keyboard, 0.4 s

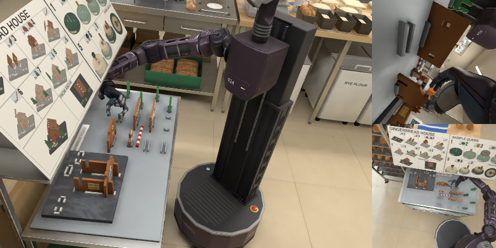R -190 754 941, -5 26 -96, 100 0 -5, 28, tips 12 19 105, 20 60 105, 6 59 105, -8 34 56, -18 33 50. Base. Camera 855, 7 63 77, 99 -11 0

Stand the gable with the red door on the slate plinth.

> a2 f8 s31 x10 thumb 0 7 -1 index 0 -4 0 middle 0 -5 0
